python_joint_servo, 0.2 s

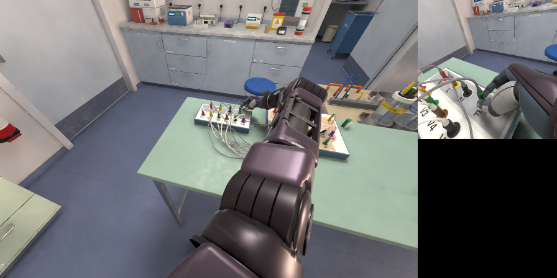R joints -22 94 -52 43 52 56 129, 303 -678 908, 58 49 -65, 62 -79 -4, 1, tips 13 29 104, 14 48 105, 5 38 52, -9 36 47, -18 35 43. Torso joints 653. Base. Head -56 48. Camera 93 -70 1373, 37 -56 -74, -83 -55 0
arm.servo_j([-0.383, 1.643, -0.911, 0.752, 0.911, 0.969, 2.255])
arm.gripper.move(0.001)
arm.move_thumb(0.013, 0.029, 0.104)
arm.move_index(0.014, 0.048, 0.105)
arm.move_middle(0.005, 0.038, 0.052)
arm.move_ring(-0.009, 0.036, 0.047)
arm.move_little(-0.018, 0.035, 0.043)
torso.move(0.653)
base.move(0.000, 0.000, 0.000)
head.move(-0.986, 0.830)

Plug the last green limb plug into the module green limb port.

arm.servo_j([-0.383, 1.643, -0.912, 0.754, 0.912, 0.968, 2.253])
arm.gripper.move(0.000)
arm.move_thumb(0.014, 0.041, 0.099)
arm.move_index(0.016, 0.038, 0.101)
arm.move_middle(0.005, 0.038, 0.053)
arm.move_little(-0.018, 0.035, 0.044)
